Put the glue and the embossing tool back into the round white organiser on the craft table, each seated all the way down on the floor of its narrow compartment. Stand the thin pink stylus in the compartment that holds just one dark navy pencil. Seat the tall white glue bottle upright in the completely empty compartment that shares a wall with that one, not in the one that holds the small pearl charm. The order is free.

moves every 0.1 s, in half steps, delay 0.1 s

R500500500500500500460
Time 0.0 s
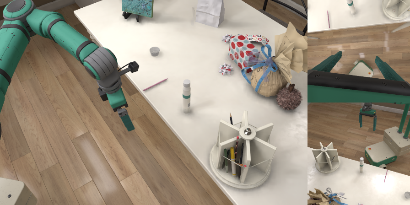C549 R457712423509598518533514407128e378644475

R509500508500498497460
R523500520501496494460
R541500536501494492472
R558500551503492488500
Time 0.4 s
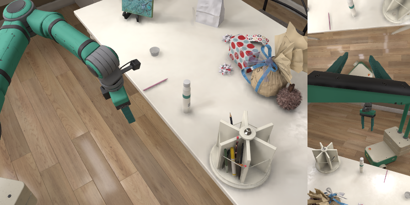C549 R460712426511598518535513407066e378645475

R570502562503490485500
R576502567505490483500e506512501
R579500570505490481500e507512499
R580500572505488481500e508516501
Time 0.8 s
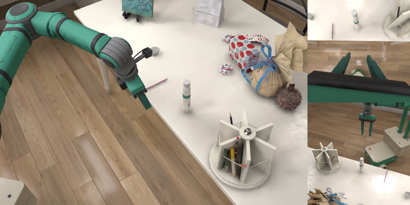C549 R475712439520596522543511410062e378648475

R581500573503488482500
R583500572502490480500
R580502572504490479500
R579504570504490479500
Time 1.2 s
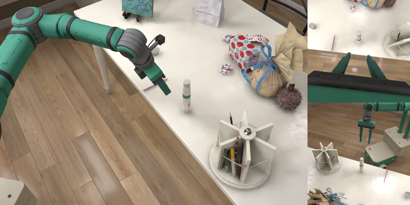C549 R492712455530592525552506415062e382652475

R575514563503490482500
R568524556503492485500e522528495
R551528541503494488500e516524498
R531528526503496490500
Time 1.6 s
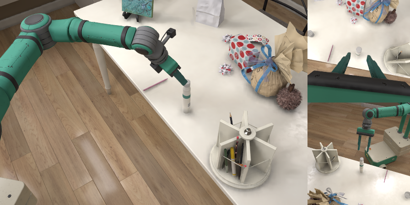C549 R508716468539588529557502418062e387658474

R517520512
hold
hold
R502502499
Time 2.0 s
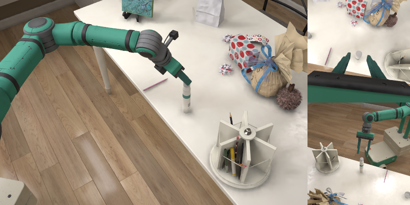C549 R511720470541586530558500419062e388662474

R507514502
R512528508
R517536512499500498500
R520538512
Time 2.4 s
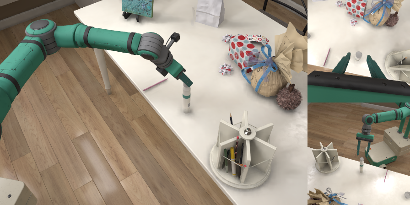C549 R512724472541586530558500419062e389664473

R517536512
R512528508
R507516505
hold
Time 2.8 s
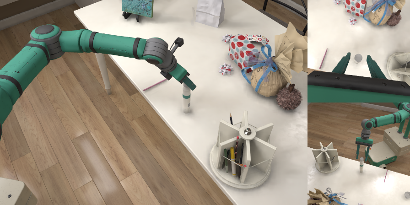C549 R516731474541586529558500419062e391668472

hold
hold
hold
R500500500500500500460
R500500500500500500460
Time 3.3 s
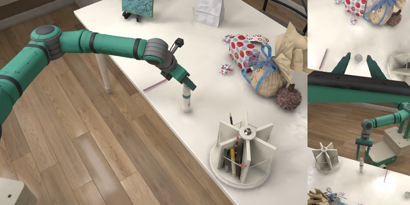C549 R516731474541586529559500419061e392669472

R500500500500500500460
R500498500500500500490
R500498500500500500490
R500498500500500500490
hold
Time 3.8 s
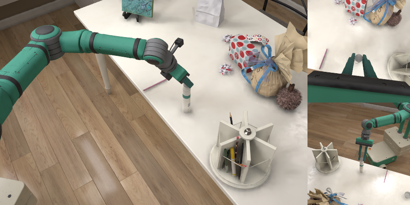C549 R516731474541586529559499419028e391669472

hold
hold
hold
R500500500
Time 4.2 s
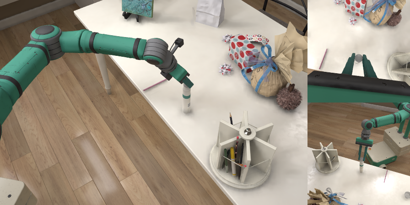C549 R516731474542586529558499419028e391669472

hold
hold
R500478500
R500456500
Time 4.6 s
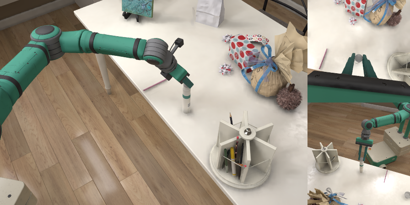C549 R516731474541586529559499419028e391669472

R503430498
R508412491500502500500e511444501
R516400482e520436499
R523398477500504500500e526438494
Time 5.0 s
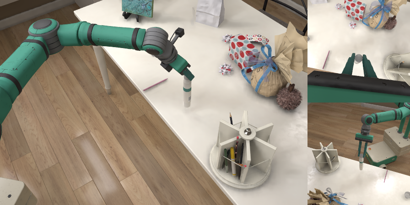C549 R517717473542586529558499419028e392661473

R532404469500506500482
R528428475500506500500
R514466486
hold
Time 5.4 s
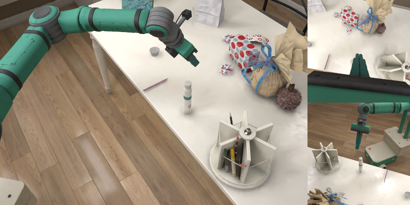C549 R522698467543586528555499417000e399649471

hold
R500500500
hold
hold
